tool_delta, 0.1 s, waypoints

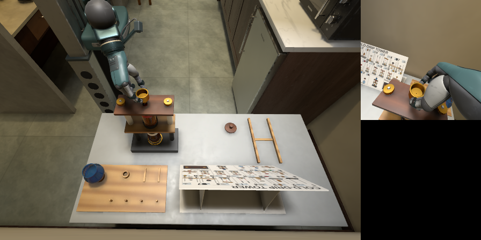R -127 428 366, 44 90 -5, -13 1 -99, 21, tips 15 22 124, 15 71 125, 7 44 64. Base. Camera 787, 0 85 53, 100 1 0

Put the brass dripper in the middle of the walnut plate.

R499500502500499499486t501516496i502485496m500500500 B500500500
